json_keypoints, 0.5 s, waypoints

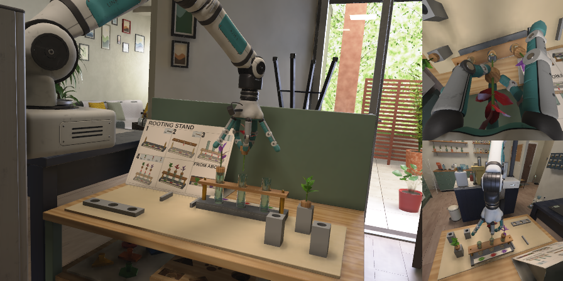R 671 -169 1100, 0 1 -100, 87 49 0, 25, tips 0 -20 146, 95 -31 143, 12 17 146, -13 17 146, -100 -32 140. Base. Camera -370 -660 1282, 85 51 -15, 52 -85 6
{"arm": {"points": [670.9, -170.0, 1219.6, 650.8, -180.1, 1099.5, 690.2, -157.7, 1099.6], "thumb": [0.0, -19.6, 145.8], "index": [95.2, -31.0, 143.1], "middle": [12.2, 17.1, 146.1], "ring": [-12.6, 17.3, 146.1], "little": [-99.8, -32.4, 140.1]}, "base": [0.0, 0.0, 0.000]}

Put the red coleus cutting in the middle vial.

{"arm": {"points": [671.0, -170.4, 1190.3, 657.2, -176.9, 1070.3, 684.0, -161.7, 1070.3], "thumb": [0.0, -7.7, 139.5], "index": [99.7, -32.5, 139.4], "middle": [6.6, 8.9, 141.4], "ring": [-5.9, 8.1, 140.7], "little": [-100.5, -32.6, 139.8]}, "base": [0.1, 0.1, 0.000]}
